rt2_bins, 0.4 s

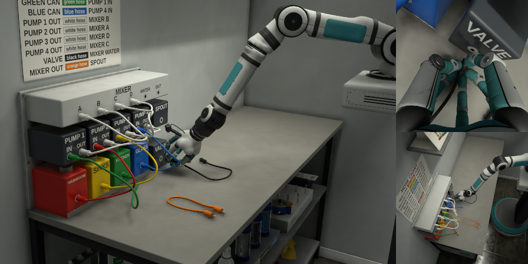R 734 291 42, 65 1 -76, -23 -95 -21, 13, tips 0 -14 144, 20 -7 146, 8 11 144, -8 13 144, -15 -4 144. Base. Camera -110 1666 641, 45 -84 -29, -88 -48 3

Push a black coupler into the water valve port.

0 130 127 128 128 130 130 255 128 128 128 128 128 128 128 128 128 128 128 128 128 128 128 128 128 128
